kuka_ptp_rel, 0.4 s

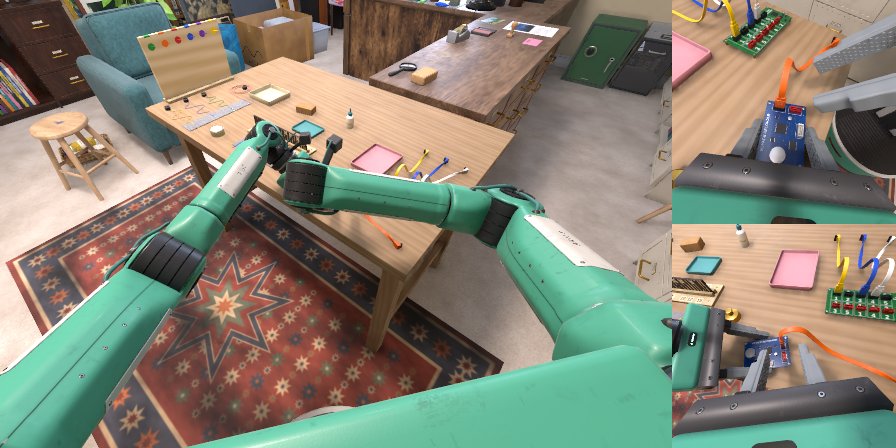R joints 65 23 -74 107 -158 111 95, 636 -111 77, 62 -36 -70, -50 -86 0, 41. L joints 62 -4 -42 41 -99 95 -88, 686 -89 16, -37 -63 -69, -86 51 -1, 59. Torso joints 529. Camera 130 -15 542, 65 -13 -75, -19 -98 0

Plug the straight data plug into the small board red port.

R: PTP_REL {A1 2.29, A2 0.73, A3 -4.23, A4 -2.99, A5 2.12, A6 -3.97, A7 2.80}
R: GRIP(22.1)
L: PTP_REL {A1 0.06, A2 -0.06, A3 -0.01, A4 -0.22, A5 0.00, A6 -0.02, A7 -0.12}
L: GRIP(49.2)
